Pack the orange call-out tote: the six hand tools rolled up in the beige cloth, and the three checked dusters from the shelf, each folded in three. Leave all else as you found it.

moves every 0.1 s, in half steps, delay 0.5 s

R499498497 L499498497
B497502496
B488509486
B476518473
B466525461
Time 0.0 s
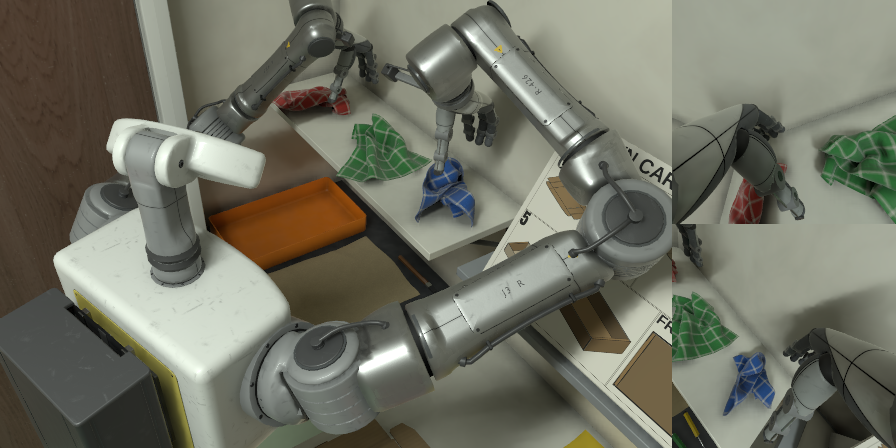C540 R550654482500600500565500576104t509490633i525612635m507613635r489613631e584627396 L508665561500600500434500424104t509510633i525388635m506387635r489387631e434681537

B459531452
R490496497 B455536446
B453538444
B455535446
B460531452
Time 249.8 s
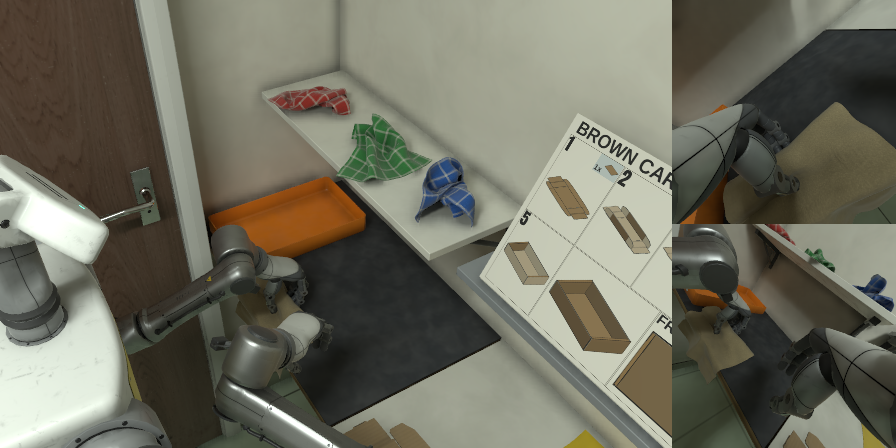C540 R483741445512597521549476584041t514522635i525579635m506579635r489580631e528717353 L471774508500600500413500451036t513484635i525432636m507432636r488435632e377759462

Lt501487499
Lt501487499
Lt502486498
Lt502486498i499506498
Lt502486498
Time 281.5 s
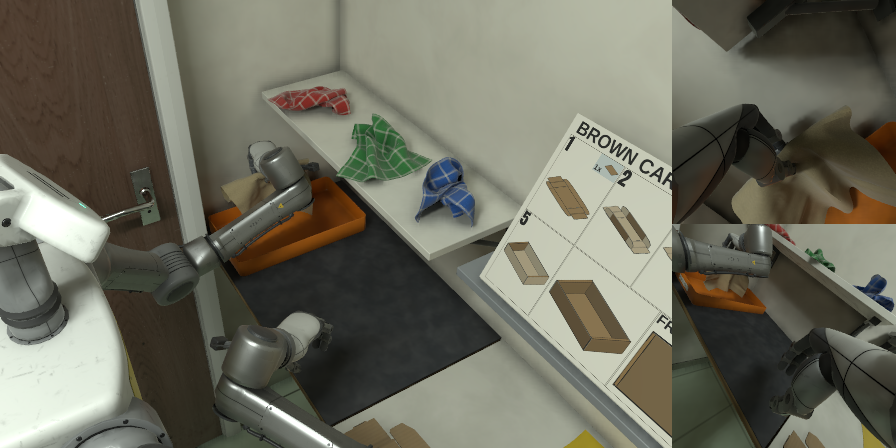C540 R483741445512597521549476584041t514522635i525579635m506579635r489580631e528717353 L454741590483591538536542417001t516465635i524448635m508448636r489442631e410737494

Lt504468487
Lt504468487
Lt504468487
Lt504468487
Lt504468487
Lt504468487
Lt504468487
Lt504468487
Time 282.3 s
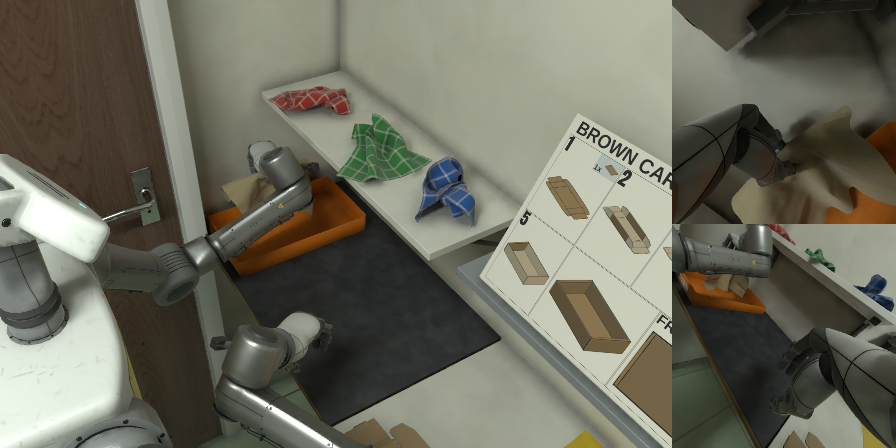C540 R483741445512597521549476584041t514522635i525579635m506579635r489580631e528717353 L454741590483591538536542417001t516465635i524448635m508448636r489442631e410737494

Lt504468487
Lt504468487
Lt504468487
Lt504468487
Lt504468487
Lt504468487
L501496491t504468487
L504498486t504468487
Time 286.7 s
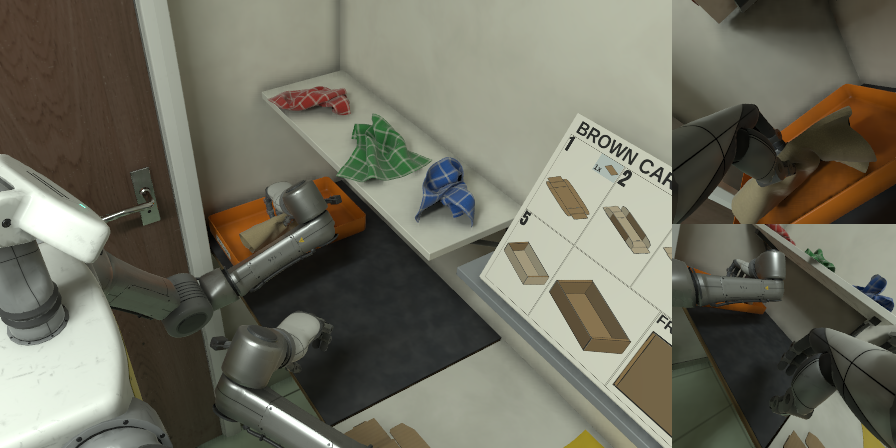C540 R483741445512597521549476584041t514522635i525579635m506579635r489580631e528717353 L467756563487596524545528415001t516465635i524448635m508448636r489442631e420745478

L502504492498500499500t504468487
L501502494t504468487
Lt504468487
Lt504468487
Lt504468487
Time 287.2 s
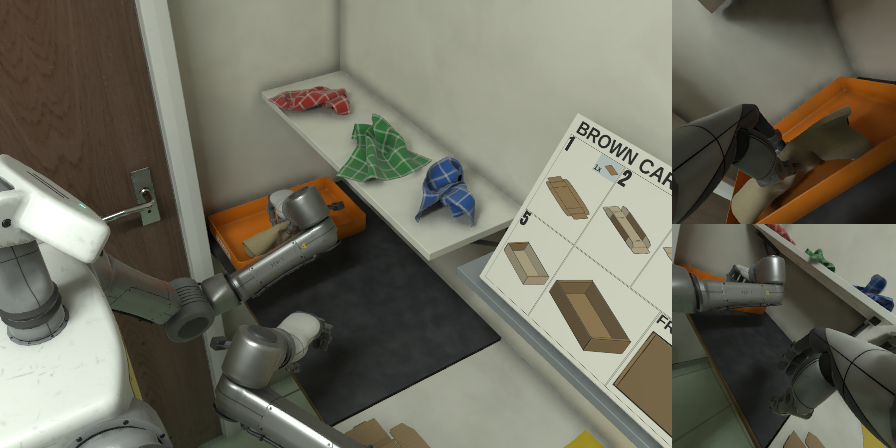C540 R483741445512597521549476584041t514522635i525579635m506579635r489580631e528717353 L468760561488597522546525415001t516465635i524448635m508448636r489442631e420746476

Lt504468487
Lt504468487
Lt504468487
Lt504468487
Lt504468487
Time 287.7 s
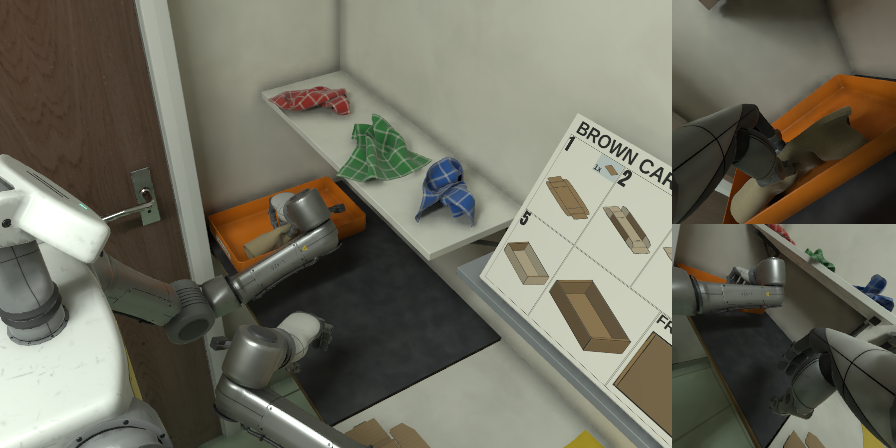C540 R483741445512597521549476584041t514522635i525579635m506579635r489580631e528717353 L469761560488597521546524415001t516465635i524448635m508448636r489442631e421746476

Lt504468487
Lt504468487
Lt504468487
Lt504468487
Lt504468487
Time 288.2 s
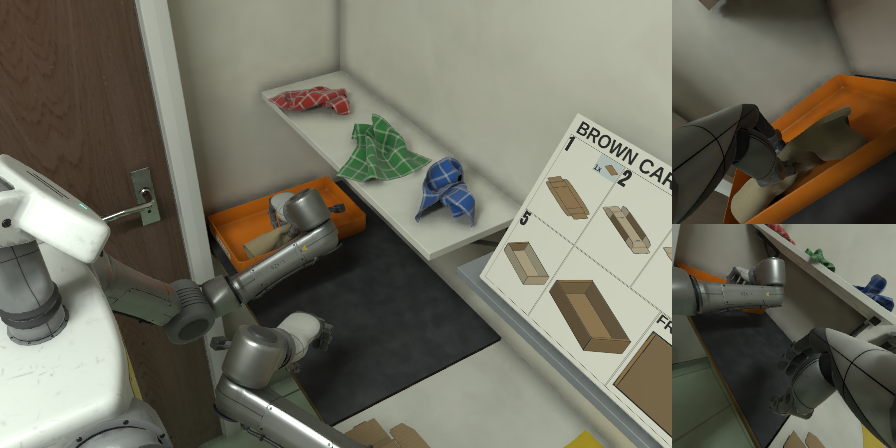C540 R483741445512597521549476584041t514522635i525579635m506579635r489580631e528717353 L469761560488597521546524415001t516465635i524448635m508448636r489442631e421746476

Lt504468487
Lt504468487
Lt504468487
Lt504468487
Lt504468487
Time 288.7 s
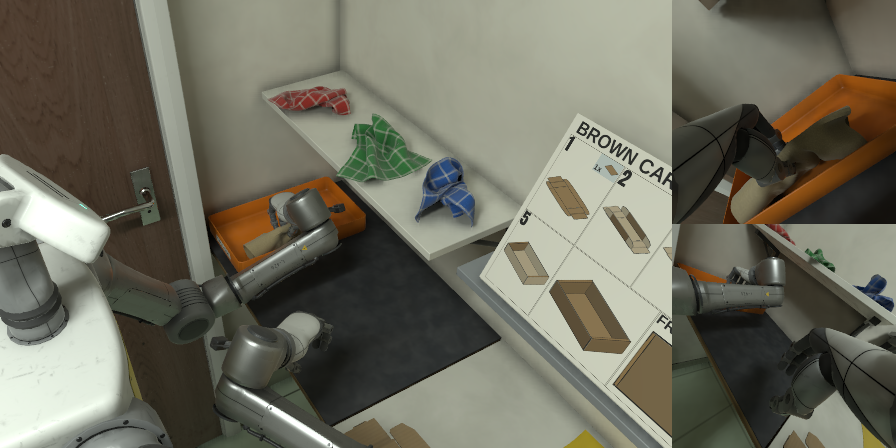C540 R483741445512597521549476584041t514522635i525579635m506579635r489580631e528717353 L469761560488597521546524415000t516465635i524448635m508448636r489442631e421746476

Lt504468487
Lt504468487
Lt504468487
Lt504468487
Lt504468487
Lt504468487
Lt504468487
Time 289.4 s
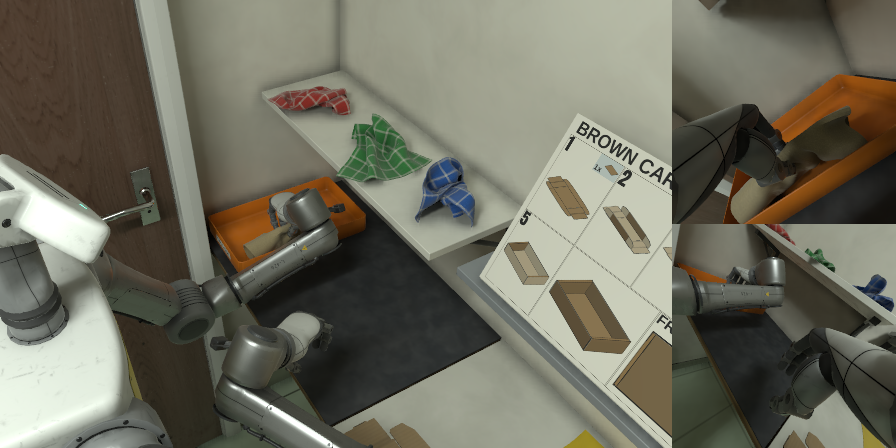C540 R483741445512597521549476584041t514522635i525579635m506579635r489580631e528717353 L469761560488597521546524415000t516465635i524448635m508448636r489442631e421746476

Lt504468487
Lt504468487
Lt504468487
Lt504468487
Lt504468487
Lt504468487
Lt504468487
Lt504468487
Lt504468487
Lt504468487
Lt504468487
Lt504468487
Lt504468487
Lt504468487
Lt504468487
Lt504468487
Lt504468487
Lt504468487
Lt504468487
Lt504468487
Lt504468487
Lt504468487
Lt504468487
Lt504468487
Lt504468487
Lt504468487
Lt504468487
Lt504468487
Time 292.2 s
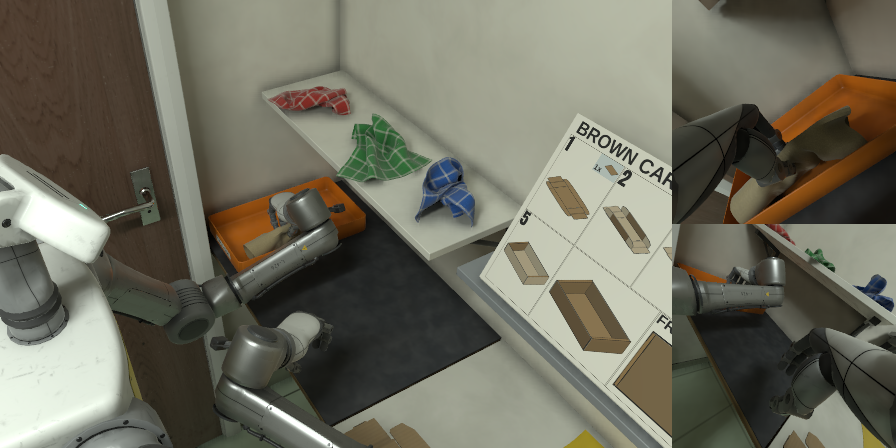C540 R483741445512597521549476584041t514522635i525579635m506579635r489580631e528717353 L469761560488597521546524415000t516465635i524448635m508448636r489442631e421746476

Lt504468487
Lt504468487
Lt504468487
Lt504468487
Lt504468487
Lt504468487
Lt504468487
Lt504468487
Lt504468487
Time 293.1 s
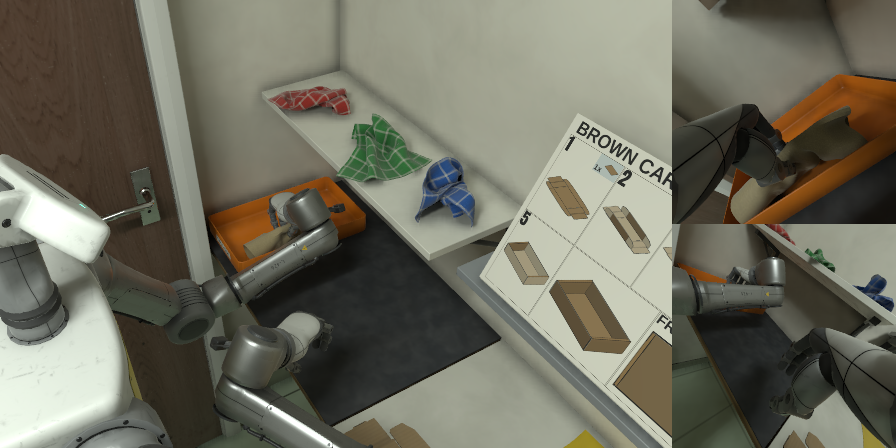C540 R483741445512597521549476584041t514522635i525579635m506579635r489580631e528717353 L469761560488597521546524415000t516465635i524448635m508448636r489442631e421746476

Lt504468487
Lt504468487
Lt504468487
Lt504468487
Lt504468487
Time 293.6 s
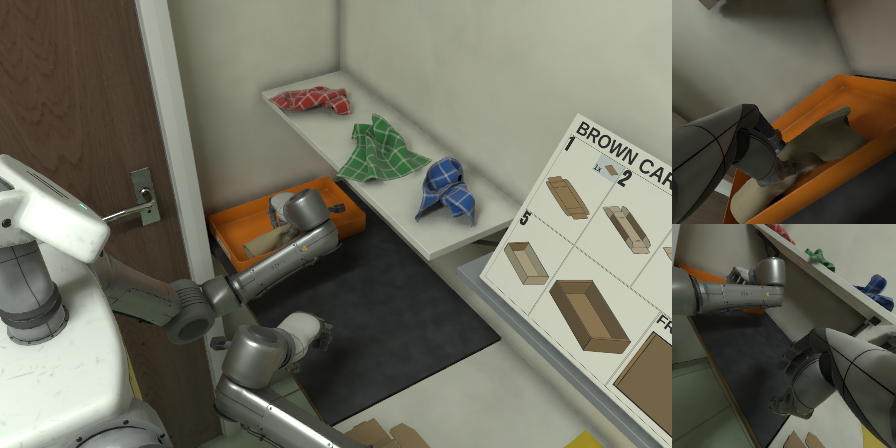C540 R483741445512597521549476584041t514522635i525579635m506579635r489580631e528717353 L469761560488597521546524415000t516465635i524448635m508448636r489442631e421746476

Lt504468487
Lt504468487
Lt504468487
Lt504468487
Lt504468487
Lt504468487
Lt504468487
Lt504468487
Lt504468487
Lt504468487
Lt504468487
Lt504468487
Lt504468487
Lt504468487
Lt504468487
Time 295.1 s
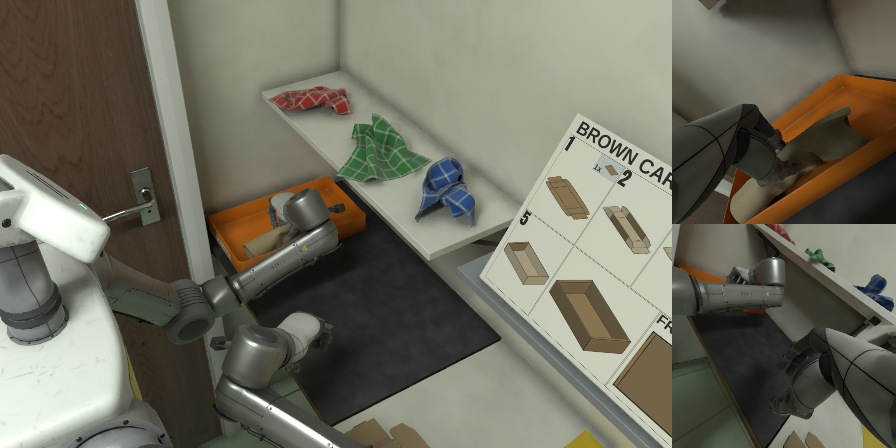C540 R483741445512597521549476584041t514522635i525579635m506579635r489580631e528717353 L469761560488597521546524415000t516465635i524448635m508448636r489442631e421746476

Lt504468487
Lt504468487
Lt504468487
Lt504468487
Lt504468487
Lt504468487
Lt504468487
Lt504468487
Lt504468487
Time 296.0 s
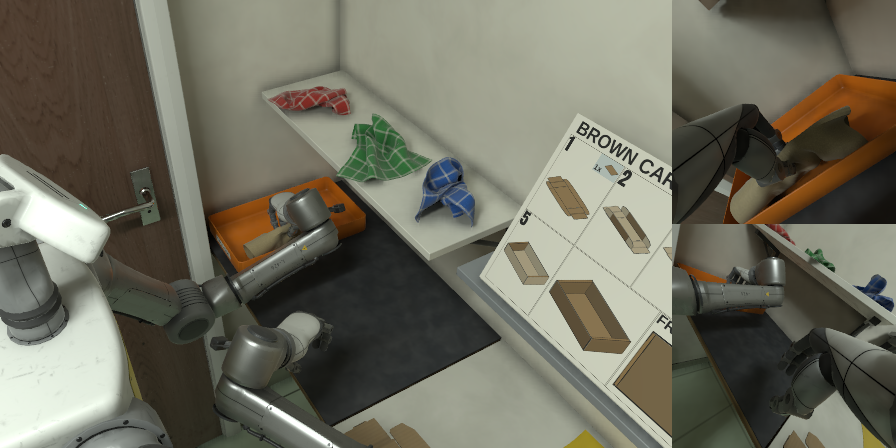C540 R483741445512597521549476584041t514522635i525579635m506579635r489580631e528717353 L469761560488597521546524415000t516465635i524448635m508448636r489442631e421746476

Lt504468487
Lt504468487
Lt504468487
Lt504468487
Lt504468487
Lt504468487
Lt504468487
Lt504468487
Lt504468487
Lt504468487
Lt504468487
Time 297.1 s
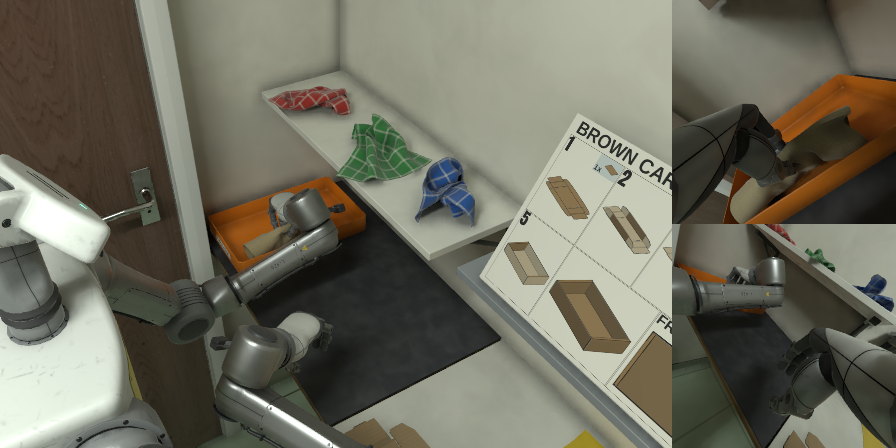C540 R483741445512597521549476584041t514522635i525579635m506579635r489580631e528717353 L469761560488597521546524415000t516465635i524448635m508448636r489442631e421746476

Lt504468487
L500498496t504468487
L500500496t504468487
L500504496498500499500t504468487
L500506496497500498500t504468487
L500506496497500498500t504468487
L500506496497500498500t504468487
L501508494497498498500t504468487
L501508494497498498500t504468487
L500506496495500497500t504468487
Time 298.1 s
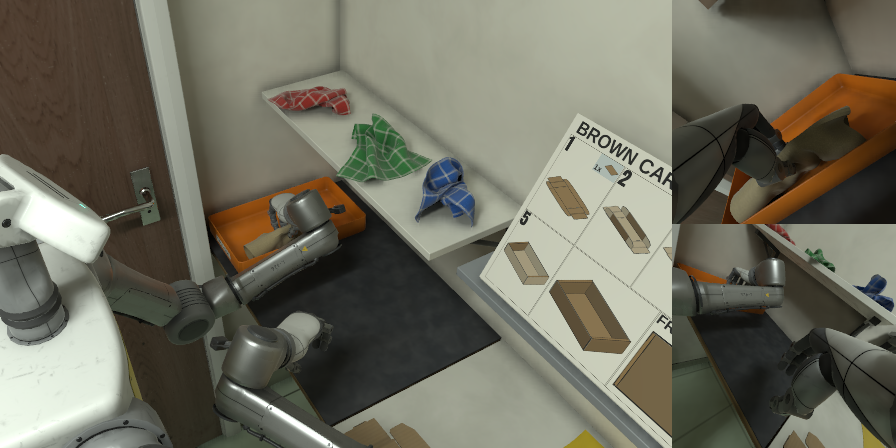C540 R483741445512597521549476584041t514522635i525579635m506579635r489580631e528717353 L469762560489597520546523414000t516465635i524448635m508448636r489442631e421746475

L498502499493500496500t504468487
L497500501493500496500t504468487
L495500504491500495500t504468487
L493500508490500494500t504468487
L490498513488500493500t504468487
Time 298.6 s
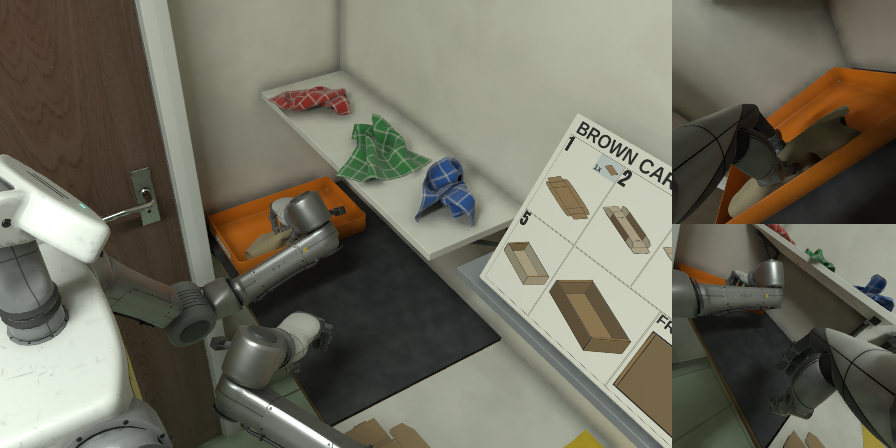C540 R483741445512597521549476584041t514522635i525579635m506579635r489580631e528717353 L469765559490598517547520414000t516465635i524448635m508448636r489442631e421747474

L488498516486500492500t504468487
L488498516485500491500t504468487
L488498516485500491500t504468487
L488500516486500492500t504468487
L489500514486500492500t504468487e500486523
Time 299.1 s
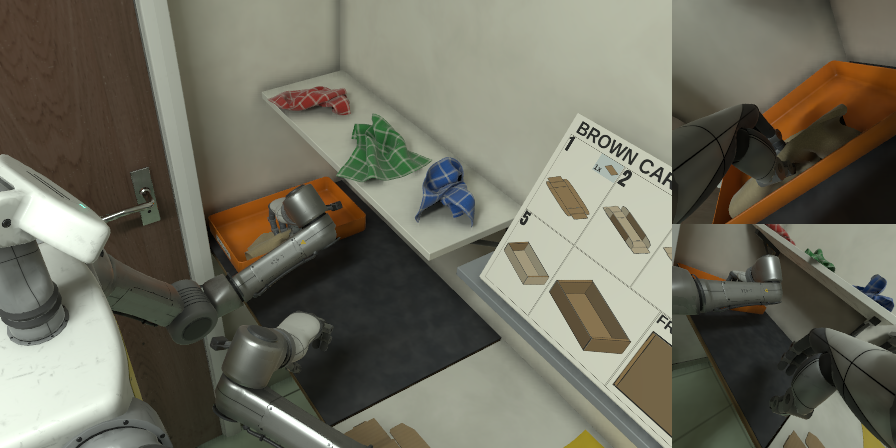C540 R483741445512597521549476584041t514522635i525579635m506579635r489580631e528717353 L469766560495599510548511413000t516465635i524448635m508448636r489442631e422746475

L489502514486500492500t504468487
L490504513488500493500t504468487
L490506513488500493500t504468487
L490506513488500493500t504468487
L490506513486500492500t504468487
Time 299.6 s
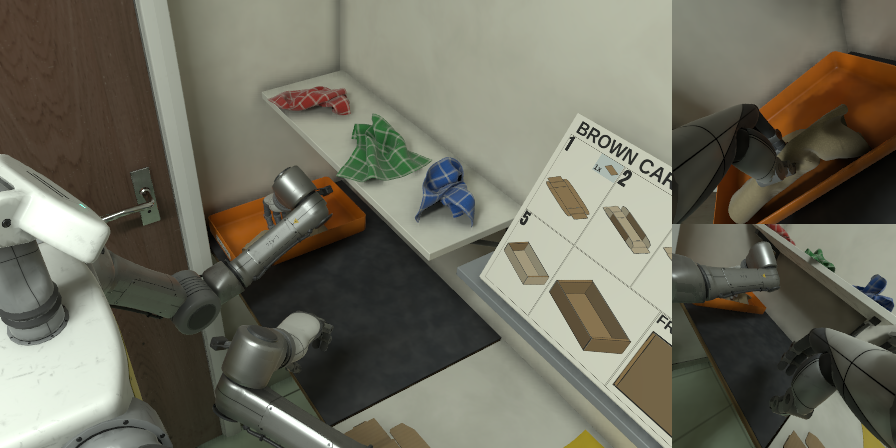C540 R483741445512597521549476584041t514522635i525579635m506579635r489580631e528717353 L466767564502600496548495412000t516464635i524448635m507448636r489442631e423743480

L491506511486500492500t504468487
L489508510488500493500t504468487
L489510510490500494500t504468487
L492512509490500494500t504468487
L493512508491500495500t504468487
